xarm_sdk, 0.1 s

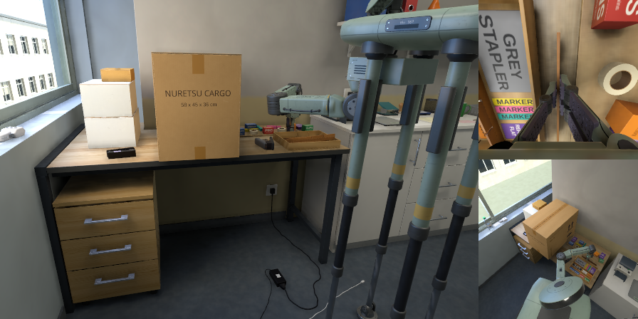R 778 -162 776, 0 0 -100, 95 -30 0, 3. Base. Camera -499 1004 1194, 80 -51 -33, -53 -85 2
arm.set_servo_cartesian([778.3, -161.7, 776.4, 179.9, 0.3, 72.4])
arm.set_gripper_position(23)
base.move(0.0, 0.0, 0.0)

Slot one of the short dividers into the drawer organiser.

arm.set_servo_cartesian([778.3, -161.7, 778.4, 179.9, 0.3, 72.4])
arm.set_gripper_position(0)
base.move(0.1, 0.0, 0.0)
